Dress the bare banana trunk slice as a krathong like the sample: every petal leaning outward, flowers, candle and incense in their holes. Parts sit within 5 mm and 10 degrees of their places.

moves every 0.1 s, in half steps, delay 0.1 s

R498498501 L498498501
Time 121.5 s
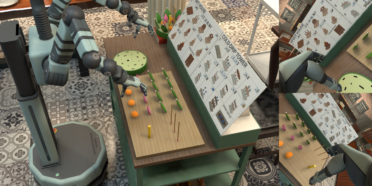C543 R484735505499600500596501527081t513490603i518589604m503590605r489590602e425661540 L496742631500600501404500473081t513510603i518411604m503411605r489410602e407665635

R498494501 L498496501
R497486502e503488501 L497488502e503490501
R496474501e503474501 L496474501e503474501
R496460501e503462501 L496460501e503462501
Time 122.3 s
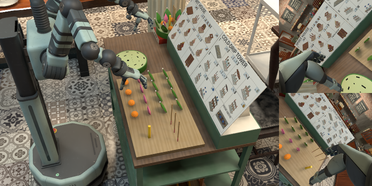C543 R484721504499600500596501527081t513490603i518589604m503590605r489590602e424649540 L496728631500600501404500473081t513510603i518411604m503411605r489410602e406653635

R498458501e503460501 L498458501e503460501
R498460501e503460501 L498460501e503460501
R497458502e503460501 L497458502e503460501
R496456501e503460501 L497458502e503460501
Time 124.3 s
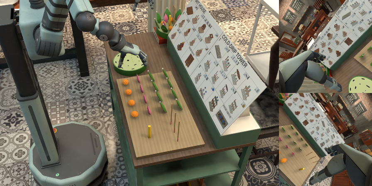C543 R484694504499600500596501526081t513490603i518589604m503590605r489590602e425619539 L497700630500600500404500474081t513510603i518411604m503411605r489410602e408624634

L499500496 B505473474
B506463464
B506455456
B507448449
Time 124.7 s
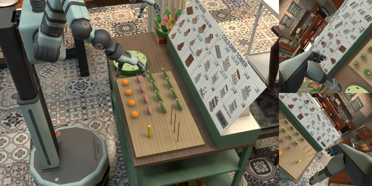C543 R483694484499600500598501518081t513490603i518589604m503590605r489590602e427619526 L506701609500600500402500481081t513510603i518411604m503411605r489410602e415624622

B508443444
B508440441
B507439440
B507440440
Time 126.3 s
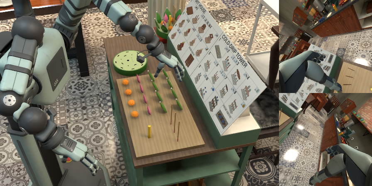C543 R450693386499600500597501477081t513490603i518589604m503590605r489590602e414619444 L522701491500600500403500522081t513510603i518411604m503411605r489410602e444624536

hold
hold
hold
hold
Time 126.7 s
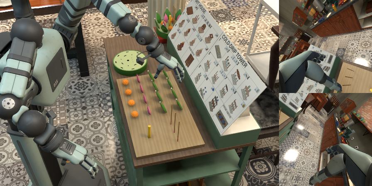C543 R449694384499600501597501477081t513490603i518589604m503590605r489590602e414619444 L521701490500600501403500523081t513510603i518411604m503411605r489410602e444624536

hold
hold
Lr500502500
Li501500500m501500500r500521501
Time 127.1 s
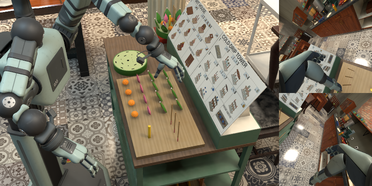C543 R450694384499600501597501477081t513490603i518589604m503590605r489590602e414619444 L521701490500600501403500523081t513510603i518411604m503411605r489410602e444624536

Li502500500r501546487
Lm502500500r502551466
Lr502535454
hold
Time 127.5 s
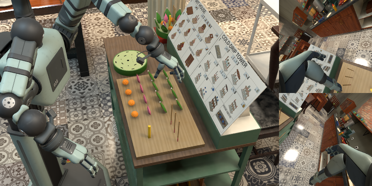C543 R450694385499600501597501477081t513490603i518589604m503590605r489590602e414619444 L521701490500600501403500523081t513510603i520411604m505411605r491464573e444624536

hold
Lr500500495
L495502503500502500500t500498501i500505501m500502500
L488514511502510499500t500495501i500508501m500506500
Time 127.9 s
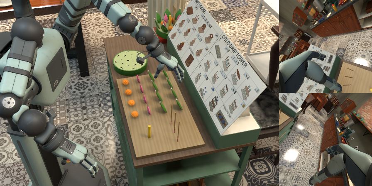C543 R450694384499600501597501477081t513490603i518589604m503590605r489590602e414619444 L521701490500600501403500523081t513511603i520411604m505411605r492466556e444624536

R501498504 L479530522503518498500t500492501i500511501m500509500
R504498509 L472548529506526498500t500489501i500511500m500511500
R508498512 L467558533506532498500t500490501i500504500m500511500
R509498513 L465564534506536498500i500504500m500505500
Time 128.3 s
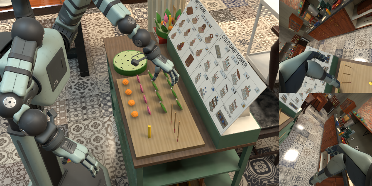C543 R451694385499600501597501477081t513490603i518589604m503590605r489590602e415619445 L516710495502600505408500540063t513499606i520425605m505423605r491466556e445624541

R511498512 L465566534507536495500t500495499i500503500m500505500
R512500514 L466566531507536495500t500503500m500501500r500500499
R512500514 L466564531507536495500t500502499i501500500m500502500
R513498515 L467564533507536495500t500499499i501500500m500501500
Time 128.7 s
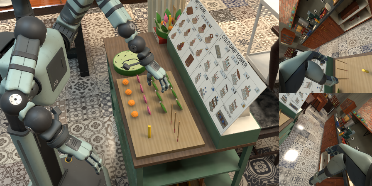C543 R453694387499600501597501477081t513490603i518589604m503590605r489590602e416620447 L510722500506599508420500560058t513497605i520427605m505426605r491466555e448625545

R517498517 L465566534505536494500t500499499
R518498519 L465566534504536495500t500496500i500501500r500500501
R518498519 L465566534504538495500i499502500m500502500r500501500
R518498519 L464566532505538494500r500500499
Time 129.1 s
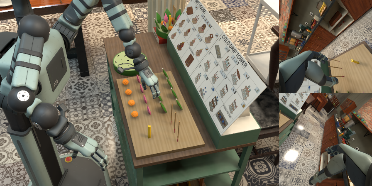C543 R457694391499600501597501477081t513490603i518589604m503590605r489590602e417620450 L503736507512599510438500579056t513496604i520427605m505427605r491466555e455629551

R518498519 L464566532504536492500i499500500m500501500r501500500
R517498517 L466566531503536493500i500499500m500499500r500500501
R517498517 L464566532503536493500r500500501
R519498516 L465566534503538491500
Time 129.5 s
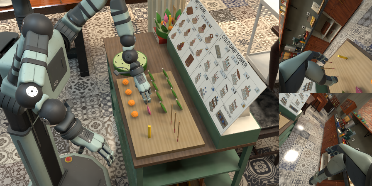C543 R462694395499600501597501477081t513490603i518589604m503590605r489590602e419622454 L496752514520598508464500593054t513494605i520428605m505428605r492466556e467641561

R516498516 L465566534503538491500
R515498514 L465566534502536492500
R512500514 L466566531502536492500
R511500512 L466566531502538492500
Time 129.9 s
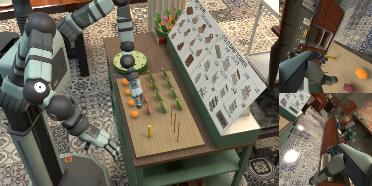C543 R465694398499600500597501477081t513490603i518589604m503590605r489590602e420622457 L489767521527596503490500599054t513494605i520427605m505427605r492466556e474655568

R510500510 L466566531500538493500
R508498509 L467564530500536493500
R507498507 L471558528499532491500
L479548519498524494500
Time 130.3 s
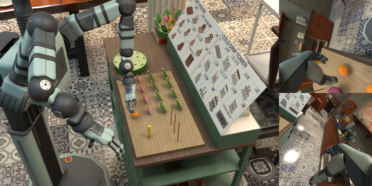C543 R468694400499600500597501477081t513490603i518589604m503590605r489590602e421623458 L482780527532595495516500599054t513494605i520427605m505427605r492466556e478669573

R501500502 L486534512499514496500
L493516505501508497500
hold
hold
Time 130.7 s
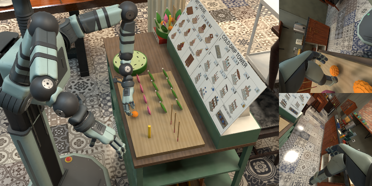C543 R468694400499600500597501477081t513490603i518589604m503590605r489590602e421623459 L481785529533594493523499597054t513494605i520427605m505427605r492466556e478674574

hold
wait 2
R494498499 L497498499
hold
R494498499
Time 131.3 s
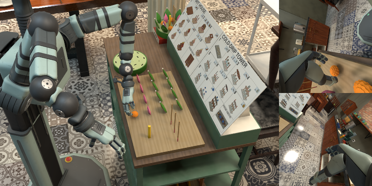C543 R468694400499600500597501477081t513490603i518589604m503590605r489590602e421623459 L481785529533594493523499597054t513494605i520427605m505427605r492466556e478674574

L497498499
hold
hold
L502504499
L506512498
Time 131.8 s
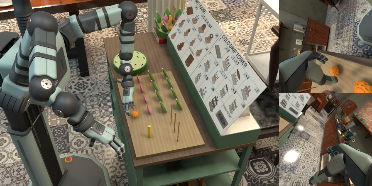C543 R468694400499600500597501477081t513490603i518589604m503590605r489590602e421623459 L481785529533594493523499597054t513494605i520427605m505427605r492466556e479674574

L508520497
L510526498
L508528497t500497500i500503500m500503500
L506524498i500501500m500502500r500500499
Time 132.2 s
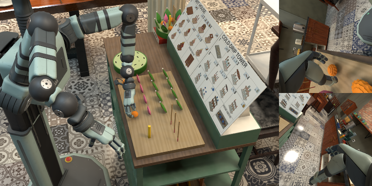C543 R468694400499600500597501477081t513490603i518589604m503590605r489590602e421623459 L483790528533594493523499597054t513494605i520427605m505427605r492466556e480679572

L503514498t500499500r499500500
L502504499t500499500i500501500m500501500r499500500
Lt500498500m500502500r500500499
Lt500499500r501500500
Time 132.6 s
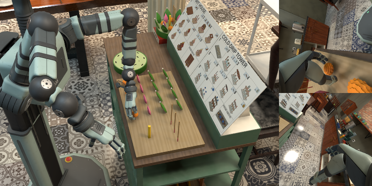C543 R468694400499600500597501477081t513490603i518589604m503590605r489590602e421623459 L484792528533594493523499597048t513491605i520430605m505430605r491466555e480681572

Lt500496500i500504500m500504500
Lt500496500i500505500m500505500
Lt500496500m500505500
Lt500496500i500505500m500505500
Lt500496500i500505500m500505500
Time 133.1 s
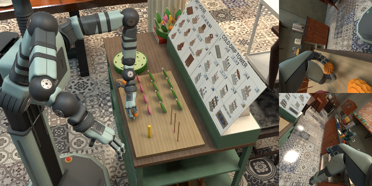C543 R468694400499600500597501477081t513490603i518589604m503590605r489590602e421623459 L484792528533594493523499597039t513487605i520435605m505436605r492466555e480681572

Lt500496500i500505500m500505500
Lt500496500i500505500m500505500
Lt499495500i500505500m500505500
Lt499495500i500505500m500505500
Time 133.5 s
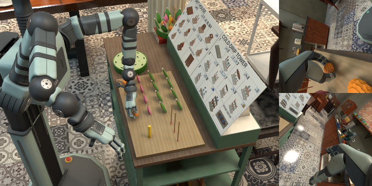C543 R468694400499600500597501477081t513490603i518589604m503590605r489590602e421623459 L484792528533594493523499597030t513483605i520440606m505441605r492466555e480681572

Lt499500500i500506500m500500499
Lt500498499i500501499m500502499
Lt501495499i500501499m500502499r500500499
L498490501r500500498
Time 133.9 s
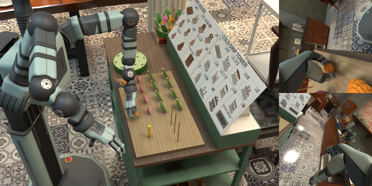C543 R468694400499600500597501477081t513490603i518589604m503590605r489590602e421623459 L484792528533594493523499597028t512483605i520444605m505442605r492466555e480681572

L498474501
L498450501500498500500e491454511
L499428506t500497499e482432520
L499418527500492500500e471420532
